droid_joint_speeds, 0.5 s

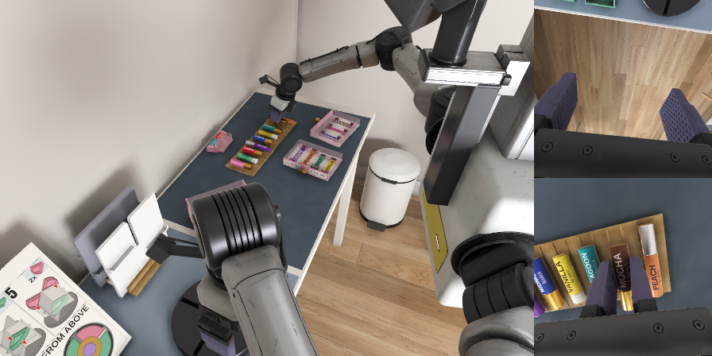R joints 85 80 -106 87 80 -55 -146, 487 -612 48, 27 -11 -96, -38 -93 0, 18. L joints 121 63 -93 119 -66 103 40, 401 299 364, 2 0 -100, -32 -95 0, 94. Torso joints 367. Base. Camera 322 538 834, 13 -72 -68, -99 -16 -1

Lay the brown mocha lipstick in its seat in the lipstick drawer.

[0.03, 0.12, 0.09, 0.22, -0.28, -0.35, 1.14, 0.87, 0.00, 0.00, 0.00, 0.00, 0.00, 0.00, 0.00, 0.00, 0.000, 0.000, 0.000, 0.000]
